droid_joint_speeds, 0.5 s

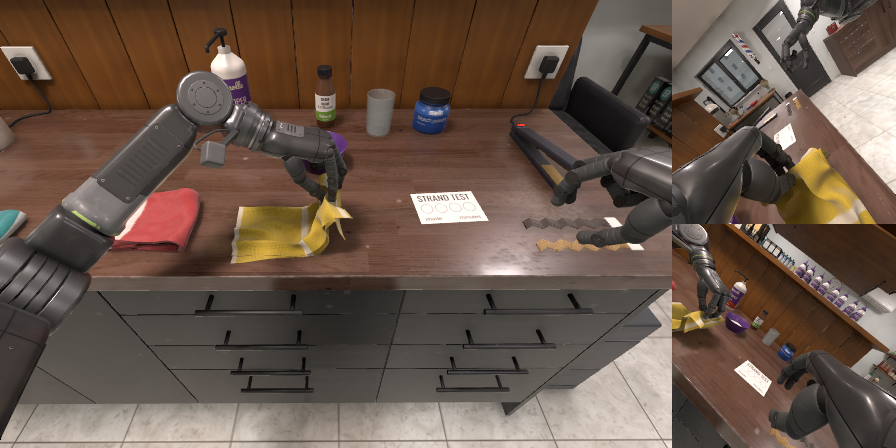R joints 140 96 -111 140 72 -56 38, 404 -292 1071, 42 12 -90, 87 24 43, 35, tips 15 22 124, 24 72 125, 6 72 126, -10 40 66, -21 39 60. L joints 76 25 -51 79 103 -72 -42, 541 11 998, 2 -34 -94, -6 94 -34, 0, tips 16 -37 124, 24 -51 126, 5 -51 124, -10 -43 56, -22 -42 51. Torso joints 240. Base. Head 0 39. Camera 122 -2 1332, 72 0 -70, 0 -100 0

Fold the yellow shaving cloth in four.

[0.00, 0.00, 0.00, 0.00, 0.00, 0.00, 0.00, 0.63, 0.000, 0.000, 0.000, 0.000, 0.000, 0.000, 0.000, 0.000, 0.000, 0.000, 0.000, 0.000, 0.000, 0.000, 0.000, -0.07, 0.06, 0.08, 0.04, 0.07, 0.02, -0.07, 1.00, 0.000, 0.000, 0.000, 0.000, 0.000, 0.000, 0.000, 0.000, 0.000, 0.000, 0.000, 0.000, 0.000, 0.000, 0.000, 0.000, 0.000, 0.000, 0.000, 0.00, 0.00]
